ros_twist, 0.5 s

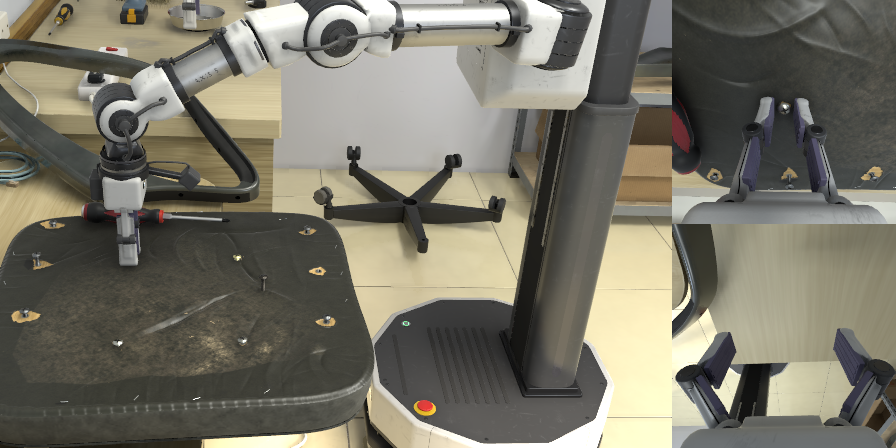R 679 -248 239, 0 0 -100, 0 -100 0, 96. L 719 441 92, 0 0 -100, -2 100 0, 20. Camera 516 1561 767, -8 -87 -49, -100 6 5

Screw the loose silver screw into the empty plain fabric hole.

right_twist: {linear: {x: 0.000, y: 0.000, z: 0.000}, angular: {x: 0.00, y: 0.00, z: 0.00}}
right_gripper: {position: 0.096}
left_twist: {linear: {x: 0.000, y: 0.001, z: -0.001}, angular: {x: 0.00, y: 0.00, z: -0.87}}
left_gripper: {position: 0.008}
